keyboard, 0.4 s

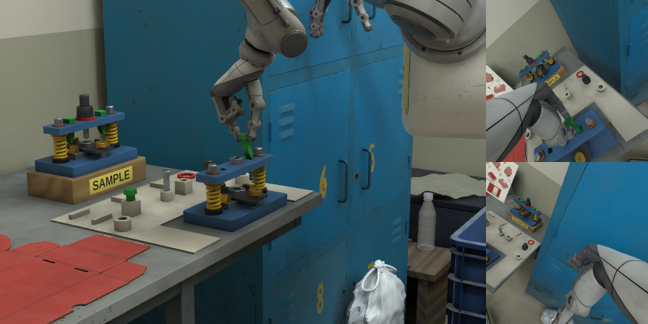R 209 154 1771, 7 99 -14, -84 14 52, 104, tips 9 -10 133, 25 112 135, 7 113 135, -11 113 131. L 0 325 1498, 14 98 -10, 82 -18 -54, 5, tips 16 -36 134, 17 -65 135, 7 -48 68, -11 -47 60. Camera 466, 0 25 97, 100 1 0

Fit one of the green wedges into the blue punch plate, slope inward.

L> d8 f3 s4 i5 j8 x5
